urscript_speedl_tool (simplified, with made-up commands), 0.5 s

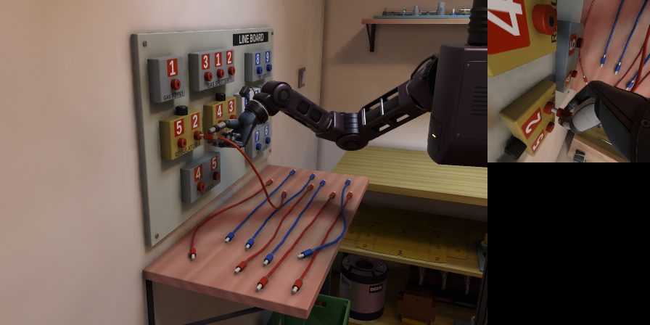R -77 269 1065, -83 -4 -56, -7 100 5, 3, tips 14 29 104, 13 51 105, 6 38 53, -9 37 46, -19 35 43. Base. Camera 547, 0 30 95, 100 0 0

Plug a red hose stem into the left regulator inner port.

speedl(in_tool([0.023, 0.002, 0.014, -0.23, -0.01, 0.36]), a=5)
rq_move(255)
set_thumb([0.007, 0.037, -0.033])
set_index([0.010, -0.031, -0.035])
set_middle([0.000, 0.000, 0.000])
set_ring([0.000, 0.000, 0.003])
set_little([0.000, 0.000, 0.000])
set_base([0.000, 0.000, 0.000])
